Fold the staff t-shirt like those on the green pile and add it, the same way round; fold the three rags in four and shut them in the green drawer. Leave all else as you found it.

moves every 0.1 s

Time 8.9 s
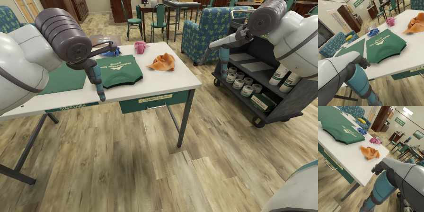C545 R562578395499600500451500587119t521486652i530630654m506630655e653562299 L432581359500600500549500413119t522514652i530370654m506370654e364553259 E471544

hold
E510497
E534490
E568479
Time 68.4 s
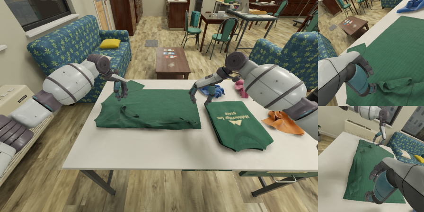C545 R554623383500599485406505534045t522525654i530591654m506591654e633587289 L434636408500595469469470410031t521468653i530416655m506417655e373589303 E500545

L501478504514492502500
L501480503513492501500
L501484502511493501500
L501490501509495501500e491498493
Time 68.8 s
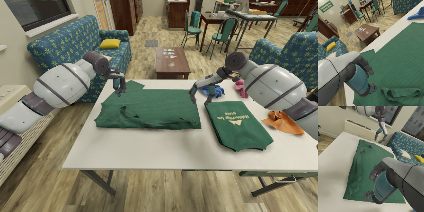C545 R554623383500599486406505534045t522525654i530591655m506591654e633587289 L434629410500599487480487403031t521468653i530416655m506417655e367589298 E500545

L500493501506497501500
hold
L501499501501500500500
hold
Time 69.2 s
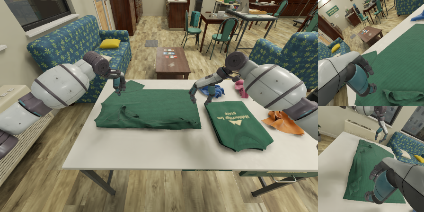C545 R554623383500599486406505534045t522525654i530591655m506591654e633587289 L434627410500600491482491402031t521468653i530416655m506417655e365588296 E500545

L500500500
B501500500
B508500500
B522500499
B538500498
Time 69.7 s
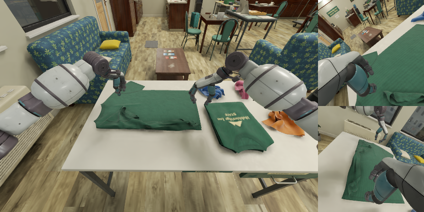C545 R554622384500599486406505534045t522525654i530591654m506591654e633587292 L434627411500600492482492402031t521468653i530416655m506417655e365588299 E500545

B550500497
B557500497
B558500497
B554500497
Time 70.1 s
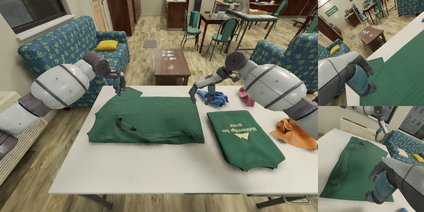C545 R554623383500599485406505534045t522525654i530591654m506591654e633587288 L434628410500600491482491402031t521468653i530416655m506417655e365588295 E500545

B544500498
B531500499
B515500499
hold
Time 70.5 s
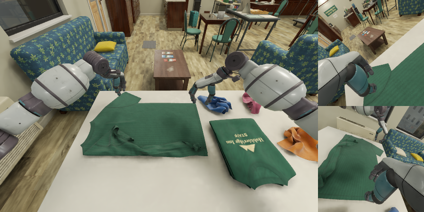C545 R554623382500599485406506534045t521525654i530591655m506591654e633587287 L434628410500600490482490402031t521468653i530416655m506417655e365588294 E500545

hold
hold
hold
hold
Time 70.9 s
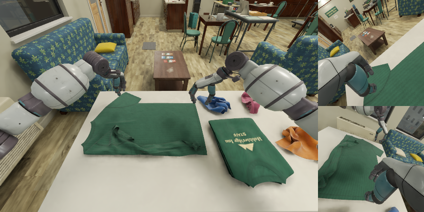C545 R554622383500599486406505534045t522525654i530591655m506591654e633587290 L434627411500600491482491402031t521468653i530416655m506417655e365588297 E500545

hold
hold
hold
hold
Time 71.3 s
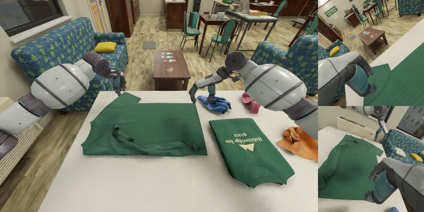C545 R554622383500599486406505534045t522525654i530591654m506591654e633587289 L434627410500600491482491402031t521468653i530416655m506417655e365588296 E500545

hold
E500509
E500527
E500541
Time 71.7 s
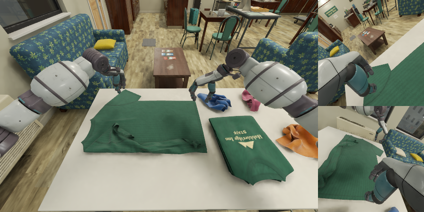C547 R554622383500599485406505534045t522525654i530591655m506591654e633587289 L434627411500600491482491402031t521468653i530416655m506417655e365587296 E500547

E500540
hold
hold
hold
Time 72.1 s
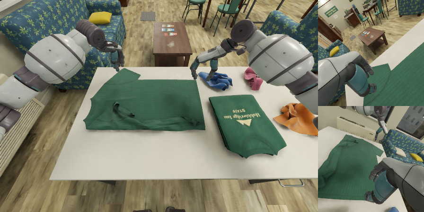C555 R554620385500599486406505534045t522525654i530591655m506591654e633584291 L434624412500600491482491402031t521468653i530416655m506417655e365585298 E500555

hold
hold
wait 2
R500500506500504500500t500505500i500497500m500497500 L501500506500501500500t500499500i500501500m500501500
R500500512501509499500t500506500i500495500m500493500 L503500512501502500500t500495499i500504499m500502499
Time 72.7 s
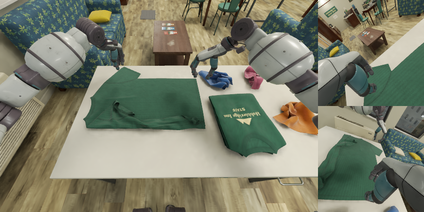C555 R554619387500599486408505538041t522527654i530589654m506590654e633584291 L434624414500600491481491402030t521467653i530417655m506417655e366585299 E500555

R500501518502513499500t500506500m500495500 L505501517501504500500t500499500i500502500m500501500
R500502522503516499500t500505500i500495500m500495500 L505502521501505500500t500498500i500502500m500501500
R501503522503518499500t500504500i500495500m500496500 L505502521502505500500t500495499i500504499m500502499
R500503521503519499500t500501499i500499500m499500500 L506502520502504500500t500500501i499500500m500501500
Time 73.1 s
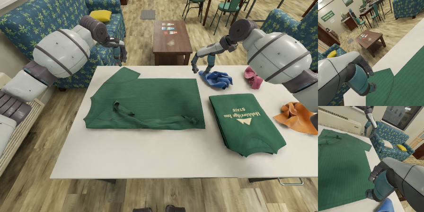C555 R554620396498599488420506559029t522533654i530583655m506583654e632585292 L436625422499600493474493404023t522463652i530421654m506419654e371585303 E500555

R500504519503519499500t500506498i500497499m500498499 L505503518502504499500i500499500
R500505518503518498500t499500500i500500501m500501500 L505503517502505499500t500503501m500499501
R500507517503518498500t500504500i500496500m500498500 L503505516502505500500t500501500
R499508516503519499500t500508499i500494499m500497500e499501500 L504505515502505500500
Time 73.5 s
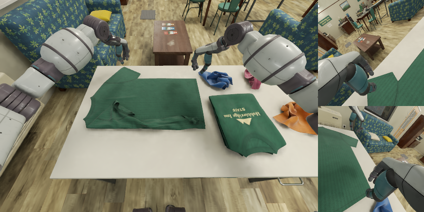C555 R554623403498600492439505579025t522536653i530581655m506583654e631586293 L439627430500600495467495406026t521465653i530419654m506419655e377585308 E500555

R499509514503519499500t500499500i500499499m500500501 L504507513502505500500
R500509513504518498500i500502500m500499500 L504507511502505500500
R499510511504518498500 L503508510502505500500
R500511510503518498500 L502507509502504500500
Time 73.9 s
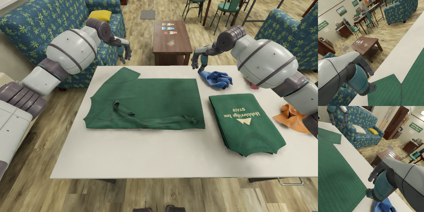C555 R553627409498600496463503593025t521535653i530581654m506581654e629588293 L440630435499600497460497408026t521465653i530419654m506419655e381586310 E500555

R500512509503518498500 L503508507502504499500
R500514508503518499500 L503510505502505499500
R500518506503518499500 L502515503502505500500
R500522505503516499500 L502518502502505500500
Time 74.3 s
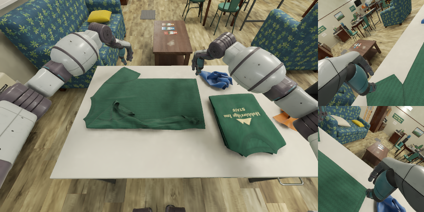C555 R554634413499600500488500599026t521535653i530581654m506581654e626592293 L441635437500600500454500411026t521465653i530419654m506419655e383587311 E500555

R501526503502511499500 L502524501502505499500e502507498
R502528502502507499500e496511497 L501525501501504499500
R502524501502505499500e498508497 L500521500501502499500
R502517500 L501515499
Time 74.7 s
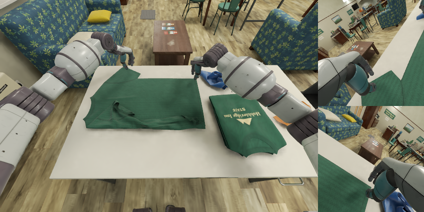C555 R554644413500600502499498600026t521535653i530581654m506581654e624597292 L442644437501600502450502414026t521465653i530419654m506419655e384590310 E500555

R501508500501501500500 L500507500501501500500
hold
hold
hold
R500502500 L500503499
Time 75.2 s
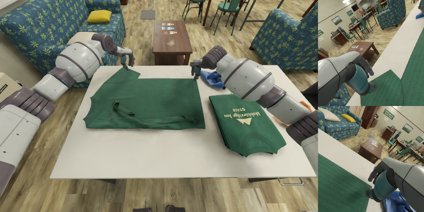C555 R555646413500600503499497600026t521535653i530581654m506581654e624598291 L442646437501600502449502414026t521465653i530419654m506419655e384591310 E500555

R500505499 L500505499
R499507498 L500508499
R499508499 L499508499
R500509499 L499509498
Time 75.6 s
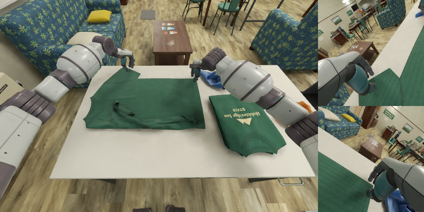C555 R554648413500600503499497600026t521535653i530581654m506581654e623599291 L441649436501600502449502414026t521465653i530419654m506419655e385593309 E500555

R500508499 L499508499
R499506499 L500506499
R499504499 L500504499
hold
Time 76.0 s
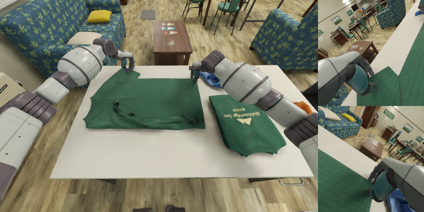C555 R554651413500600503499497600026t521535653i530581654m506581654e623600290 L441651436501600502449502414026t521465653i530419654m506419655e385594308 E500555

hold
hold
hold
R501502500 L500501500
R500503500 L500503500
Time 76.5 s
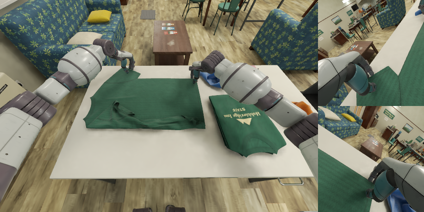C555 R554651413500600503499497600026t521535653i530581654m506581654e623600290 L441651436501600502449502414026t521465653i530419654m506419655e385594308 E500555

R500503500 L500504500
R500502500 L500503500
R500503500 L500502500
R500503500 L500503500
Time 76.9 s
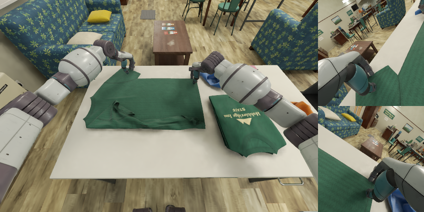C555 R554652413500600503499497600026t521535653i530581654m506581654e623601290 L441653436501600502449502414026t521465653i530419654m506419655e385594308 E500555

R500503500 L500504500
L500504501
Rt500499501 L500505501
R500504501t500500501i500499500m500499500 L500504500t500498500i500501500m500502500
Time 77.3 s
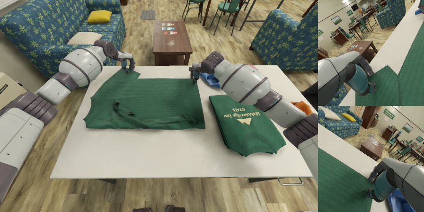C555 R554652413500600503499497600025t521535653i530581654m506581654e623601290 L441653436501600502449502414026t521466653i530419654m506419655e386595309 E500555

R500504500t500503500i500496500m500496500 L499504499t500494500i500504500m500506500
R500504498t500505500 L498504499
R500504498i500496500m500496500 L498504499t501495500i500504500m500506500
R500504498t500504500i500496500m500496500 L499504498t500495500i500505500m500506500
